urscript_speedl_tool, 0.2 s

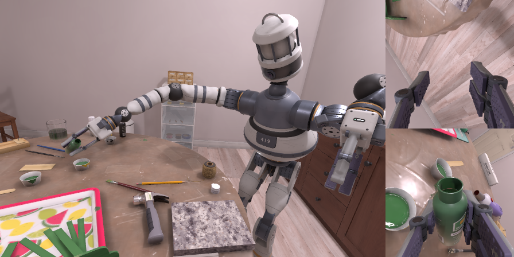R -427 337 653, -64 42 -64, -65 -75 15, 30. L 317 210 343, -44 77 -47, 57 64 51, 55. Camera 413, 2 33 94, 100 -7 0

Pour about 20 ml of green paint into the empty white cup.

speedl(in_tool([0.041, -0.016, -0.024, 0.03, 0.01, 0.74]), a=5) # right
rq_move(255) # right
speedl(in_tool([0.000, 0.000, 0.000, 0.00, 0.00, 0.00]), a=5) # left
rq_move(139) # left
